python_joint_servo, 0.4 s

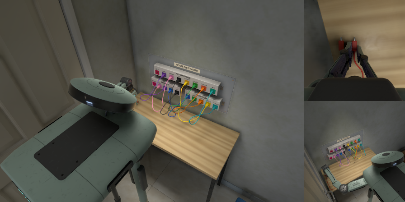R joints -84 83 82 78 -85 -84 15, 707 419 23, 23 -3 -97, -14 -99 0, 12. Torso joints 590. Base. Camera -209 -505 1123, 59 48 -65, 59 -81 -6
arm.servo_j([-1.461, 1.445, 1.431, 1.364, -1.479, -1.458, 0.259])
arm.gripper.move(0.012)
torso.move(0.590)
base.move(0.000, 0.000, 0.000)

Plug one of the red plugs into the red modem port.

arm.servo_j([-1.458, 1.469, 1.403, 1.363, -1.495, -1.489, 0.256])
arm.gripper.move(0.000)
